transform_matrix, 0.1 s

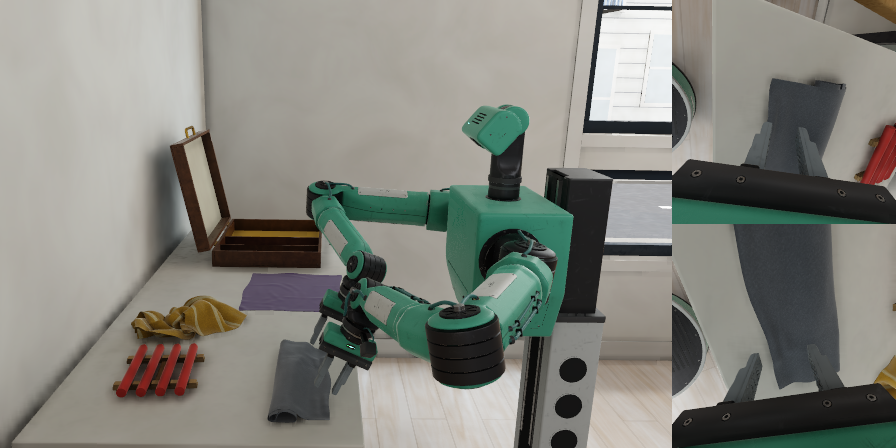R 461 71 54, 42 0 -91, 91 0 42, 56. L 459 252 52, 42 0 -91, 91 0 42, 30. Base. Camera 465 1367 686, -2 -97 -25, -100 1 2
right matrix: 0.004 0.907 0.421 0.461 1.000 -0.004 -0.001 0.071 0.001 0.421 -0.907 0.054; gripper: 0.056
left matrix: -0.002 0.905 0.425 0.459 1.000 0.001 0.003 0.252 0.003 0.425 -0.905 0.052; gripper: 0.030
base: 0.000 0.000 0.000

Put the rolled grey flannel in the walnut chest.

right matrix: -0.004 0.955 0.297 0.461 1.000 0.003 0.006 0.079 0.005 0.297 -0.955 0.072; gripper: 0.068
left matrix: -0.002 0.954 0.299 0.458 1.000 0.003 -0.001 0.267 -0.002 0.299 -0.954 0.072
